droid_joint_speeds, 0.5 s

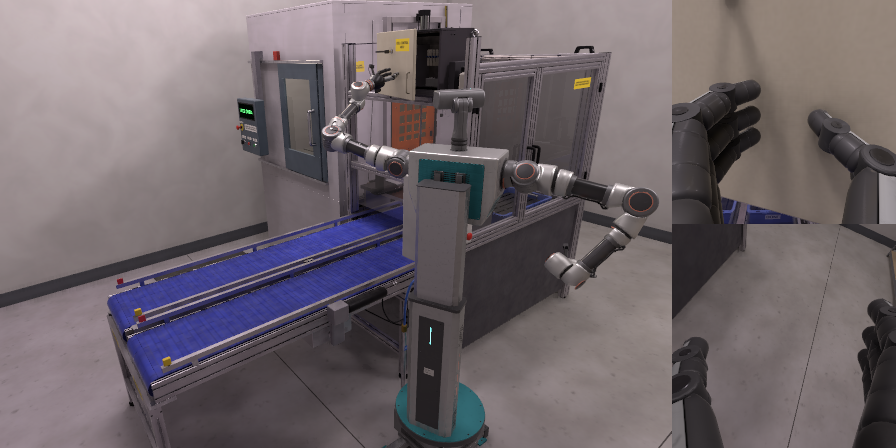R joints -38 87 -75 121 -79 -91 -139, 162 -466 1046, 86 -18 -47, -3 -95 31, 126, tips 0 -75 145, 23 74 147, 0 74 147, -23 74 147. L joints 10 102 13 89 -1 23 -159, 565 540 1787, 87 -41 28, -42 -91 0, 39, tips 0 30 145, 23 -27 146, 0 -27 146, -23 -27 146. Torso joints 925. Base. Camera -1693 -535 1929, 78 51 -37, 53 -85 -4

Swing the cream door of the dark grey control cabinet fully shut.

[0.00, 0.00, 0.00, 0.00, 0.00, 0.00, 0.00, 0.00, 0.000, 0.000, 0.000, 0.000, 0.000, 0.000, 0.000, 0.000, 0.000, 0.000, 0.000, 0.000, -0.53, 0.14, 0.44, 0.04, -0.07, -0.30, 0.10, 0.69, 0.000, 0.000, 0.000, 0.000, 0.000, 0.000, 0.000, 0.000, 0.000, 0.000, 0.000, 0.000, 0.000, 0.000, 0.000, 0.000]
